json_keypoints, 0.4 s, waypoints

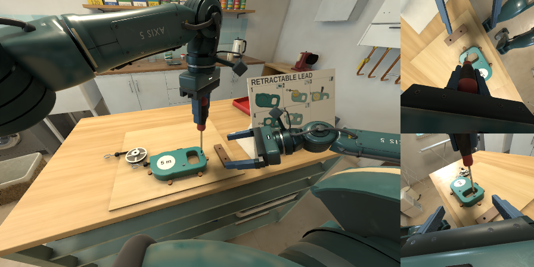R 338 -225 107, 51 77 -39, 83 -56 -1, 110. L 410 -159 199, 0 0 -100, -58 82 0, 29. Base. Camera 109 -33 395, 73 -30 -62, -38 -93 0
{"right": {"points": [276.9, -317.0, 153.8, 284.2, -188.7, 108.0, 392.2, -261.1, 106.9]}, "left": {"points": [410.4, -158.9, 319.0, 396.1, -138.9, 199.0, 424.3, -178.7, 198.9]}, "base": [0.0, 0.0, 0.000]}

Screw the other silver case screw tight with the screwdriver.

{"right": {"points": [278.0, -316.0, 153.8, 284.8, -187.9, 107.2, 393.0, -259.9, 106.4]}, "left": {"points": [410.5, -158.4, 319.1, 400.0, -158.0, 199.1, 420.4, -159.0, 199.1]}, "base": [-0.4, 0.1, 0.000]}
